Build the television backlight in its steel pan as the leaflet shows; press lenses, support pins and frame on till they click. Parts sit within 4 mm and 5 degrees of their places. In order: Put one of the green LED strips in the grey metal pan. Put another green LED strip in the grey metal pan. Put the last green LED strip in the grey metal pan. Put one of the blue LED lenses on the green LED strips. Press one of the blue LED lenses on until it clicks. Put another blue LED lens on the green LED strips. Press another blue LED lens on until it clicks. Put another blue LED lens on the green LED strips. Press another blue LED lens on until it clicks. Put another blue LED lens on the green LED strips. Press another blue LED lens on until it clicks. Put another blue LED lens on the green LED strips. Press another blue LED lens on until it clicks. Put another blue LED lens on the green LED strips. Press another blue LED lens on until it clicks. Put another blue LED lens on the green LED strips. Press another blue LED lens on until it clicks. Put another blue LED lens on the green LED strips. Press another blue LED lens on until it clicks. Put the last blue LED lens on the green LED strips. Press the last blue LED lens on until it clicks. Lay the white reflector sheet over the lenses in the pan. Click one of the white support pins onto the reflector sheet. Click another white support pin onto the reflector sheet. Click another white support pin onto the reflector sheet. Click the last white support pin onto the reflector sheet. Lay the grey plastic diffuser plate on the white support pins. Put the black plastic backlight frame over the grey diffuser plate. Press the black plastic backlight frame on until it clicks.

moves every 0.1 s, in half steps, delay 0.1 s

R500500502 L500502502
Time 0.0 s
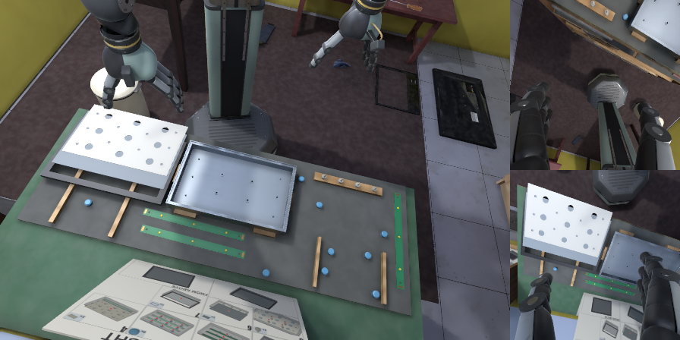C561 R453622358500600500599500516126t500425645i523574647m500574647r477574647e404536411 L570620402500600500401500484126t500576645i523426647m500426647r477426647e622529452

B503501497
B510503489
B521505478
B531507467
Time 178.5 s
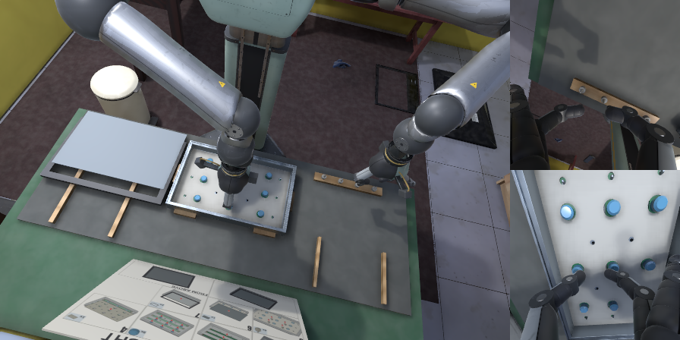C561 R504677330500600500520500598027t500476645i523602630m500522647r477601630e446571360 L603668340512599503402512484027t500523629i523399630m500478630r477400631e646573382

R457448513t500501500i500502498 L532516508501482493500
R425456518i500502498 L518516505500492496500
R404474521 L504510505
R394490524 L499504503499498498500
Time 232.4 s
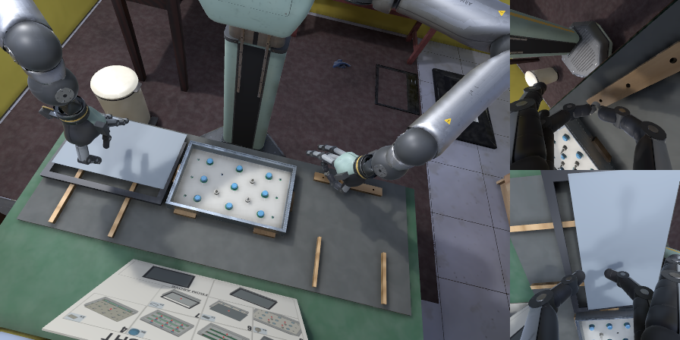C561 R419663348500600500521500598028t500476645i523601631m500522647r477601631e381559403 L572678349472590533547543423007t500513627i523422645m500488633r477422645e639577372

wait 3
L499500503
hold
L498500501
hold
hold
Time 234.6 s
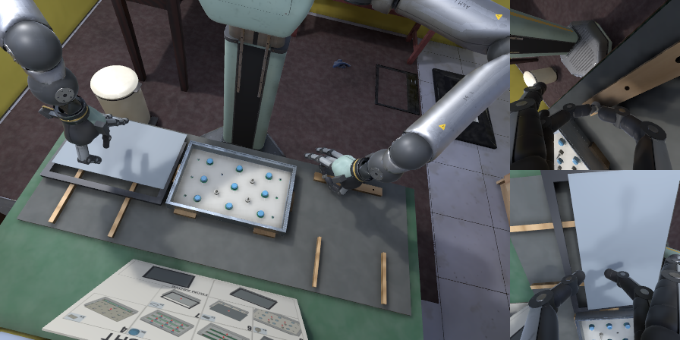C561 R419663348500600500521500598028t500476645i523601631m500522647r477601631e381559403 L572682349472590532546543422007t500513627i523422645m500488633r477422645e639578371

hold
L500502500t500493495
hold
Lt500495496m500508496
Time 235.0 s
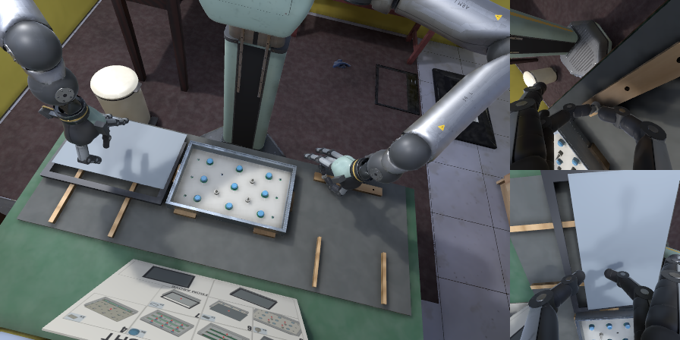C561 R419663348500600500521500598028t500476645i523601631m500522647r477601631e381559403 L572682349472590532546543422007t500513627i523422645m500488633r477422645e638578371

Lt500498499m500503499
L499502503t500501500m500499500
hold
Lt500502500
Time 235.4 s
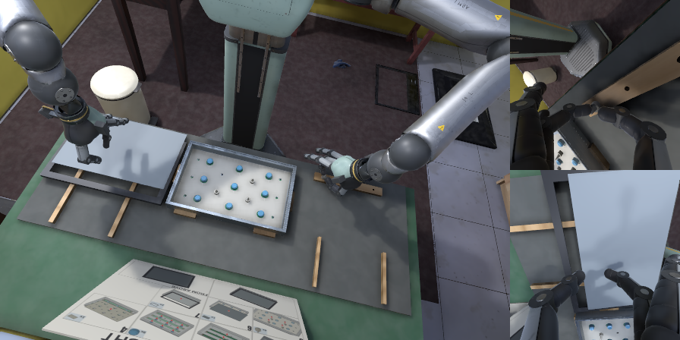C561 R419663348500600500521500598028t500476645i523601631m500522647r477601631e381559403 L572682349472590532546543422008t500513627i523422645m500488633r477422645e638578370

L501502502t500502500m500498500
Lt500504501i500491495m500495499r500491495
Lt500508501i500484491m500493498r500484491
Lt500509502i500483490m500492499r500483490
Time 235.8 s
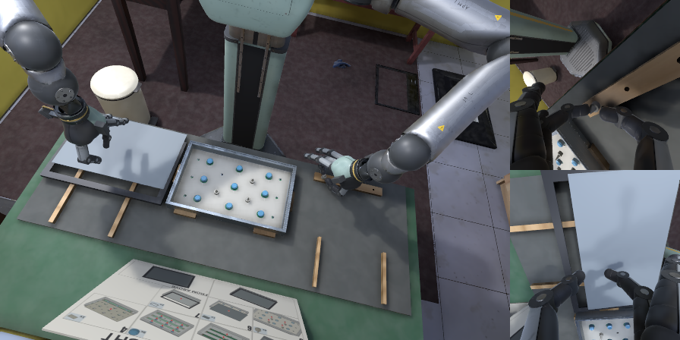C561 R419663348500600500521500598028t500476645i523601631m500522647r477601631e381559403 L572682349472590532546543422013t500516627i523418643m500485632r477418643e638579370

Lt500510503i500485490m500495499r500485490
Lt500509503i500490492r500491493
Lt500509503i500493495r500494495
Lt500509503
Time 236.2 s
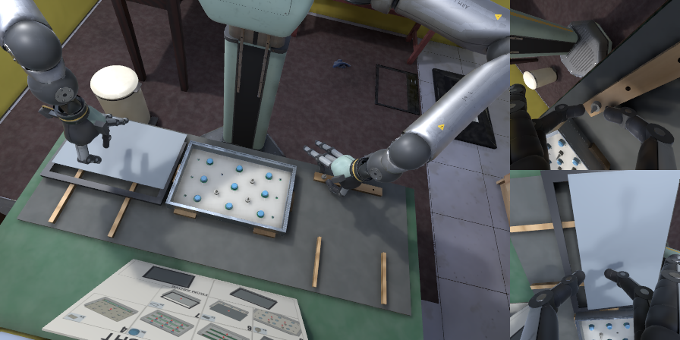C561 R419663349500600500521500598028t500476645i523601631m500522647r477601631e381559403 L572682349472590532546542422024t500521627i523401632m500479631r477400632e638578371

Lt500509503r500496496
Lr500497497
Lt500509504r500497497
L502504499r500498498
L502502499
L502500499
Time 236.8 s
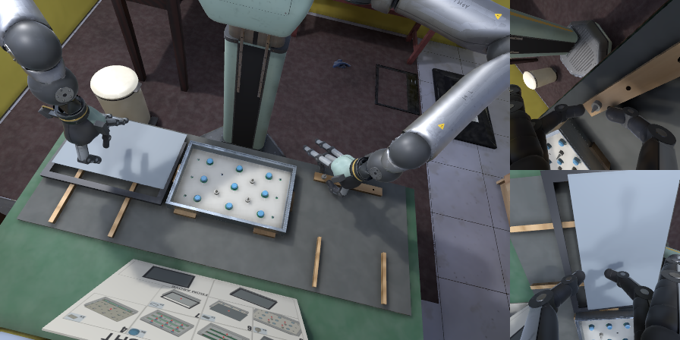C561 R419663349500600500521500598028t500476645i523601631m500522647r477601631e381559402 L572681349472590532547542422029t500526629i523398630m500479631r477400632e638578371

L502490504t500506503
L500482504500498500500
L500482504497494497500t500498500
L499484503494492492500t500493498
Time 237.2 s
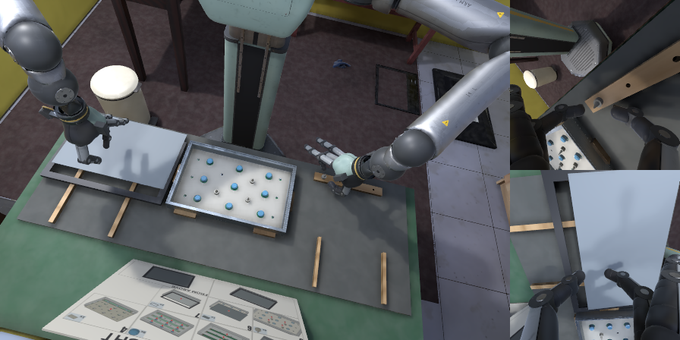C561 R419663348500600500521500598028t500476645i523601631m500522647r477601631e381559403 L572679349472591531548542423035t500531631i523398630m500479631r477401632e639578372

L499484503489486485500
L497484503485482482500t500494498
L498482505487482482500t500497499
L500482504487482482500
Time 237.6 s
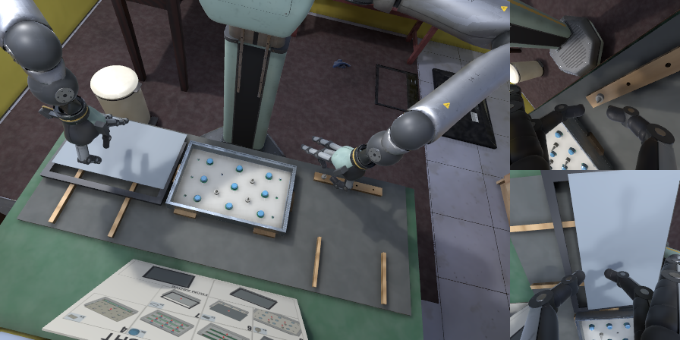C561 R419663348500600500521500598028t500476645i523601631m500522647r477601631e381559403 L572674349480596519562527426027t500524629i523398630m500479631r477401632e641576375

L499488503490484487500
L499494503494488492500
L499496503498490495500
L499496503498490496500
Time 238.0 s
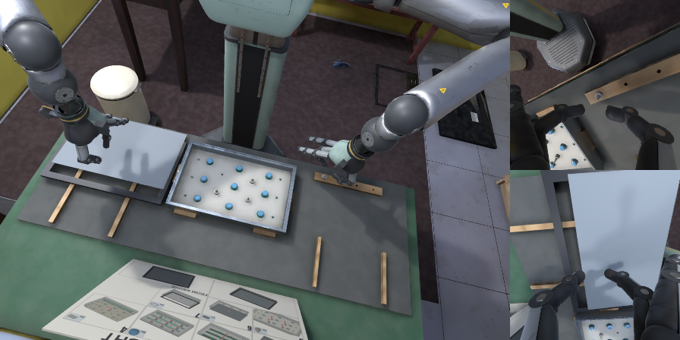C561 R419663348500600500521500598028t500476645i523601631m500522647r477601631e381559403 L572672349486598513571519432027t500524629i523398630m500479631r477401632e641575375

hold
L501502502499498498500
hold
L499502503
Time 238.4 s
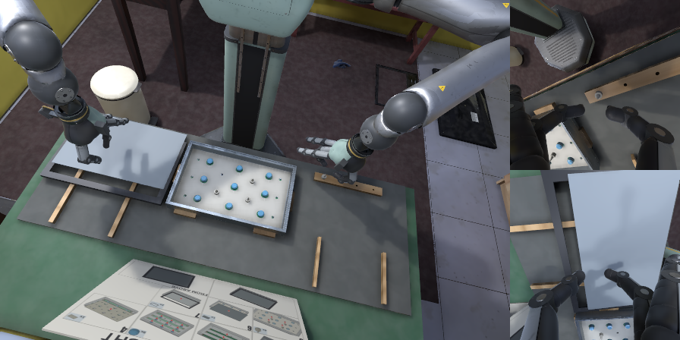C561 R419663348500600500521500598028t500476645i523601631m500522647r477601631e381559403 L572672349487598512573517434027t500524629i523398630m500479631r477401632e641575375

L499504503
L499522503
L496540502
L496546502e487504482
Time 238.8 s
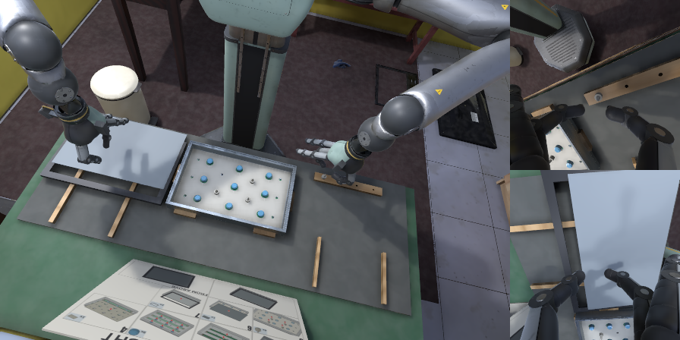C561 R419663349500600500521500598028t500476645i523601631m500522647r477601631e381559403 L572677349487598512573517434027t500524629i523398630m500479631r477401632e640577373

L498542501
L501534502
L502526504
L502514504
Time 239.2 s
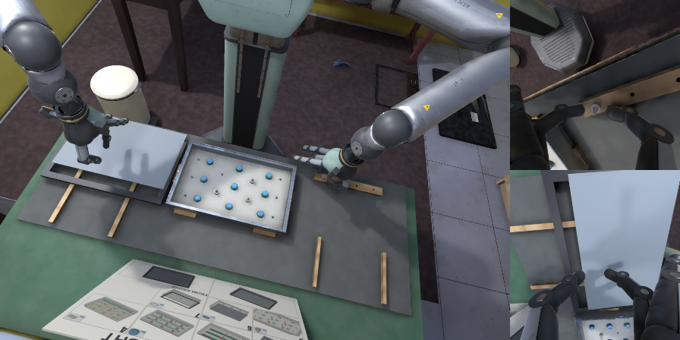C561 R419663348500600500521500598028t500476645i523601631m500522647r477601631e381559403 L572683349487599512573517434026t500523628i523398630m500479631r477401632e639578371

L500510504
Lt500501503
hold
L498508505t500502503m500502500
L498502505t500498502m500505500
L498496505t500497502m500505500
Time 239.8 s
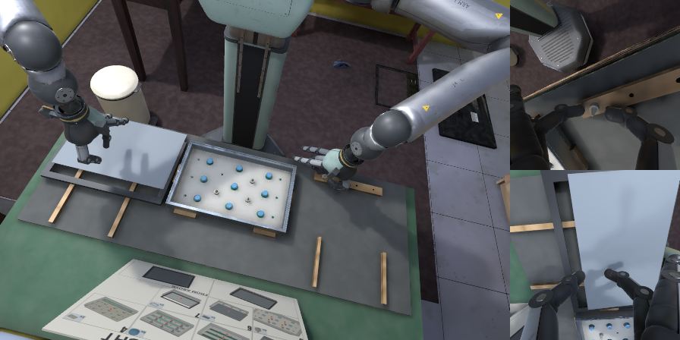C561 R419663348500600500521500598028t500476645i523601631m500522647r477601631e381559403 L572684349488599511573516434025t500522627i523398630m500479631r477401632e639578371

Lm500505500
L499498503t500496501m500505500
Lt500496500m500505500
Lm500505500
